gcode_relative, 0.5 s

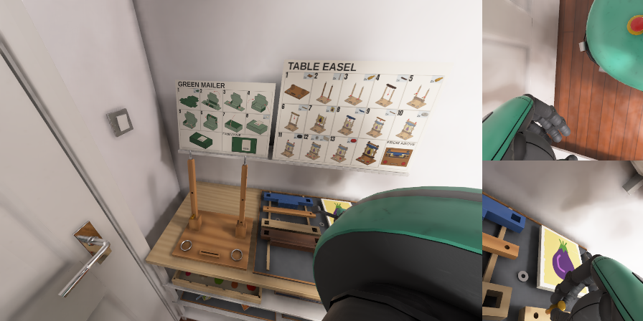R 180 -619 871, -3 -15 -99, 35 -93 13, 4, tips 15 36 123, 23 54 125, 5 57 125, -10 42 56, -22 41 52. L 4 360 482, -68 16 -72, -73 -9 67, 25, tips 15 -27 124, 21 -67 126, 4 -66 125, -12 -68 122, -27 -70 109. Base. Head -36 31. Camera 83 -53 1451, 68 -50 -53, -59 -81 1

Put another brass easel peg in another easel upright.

T1 G91 G1 X70.4 Y96.6 Z19.5 A-21.8 B10.2 C24.5 S0.0
T2 G91 G1 X0.0 Y0.0 Z0.0 A0.0 B0.0 C0.0 S25.2
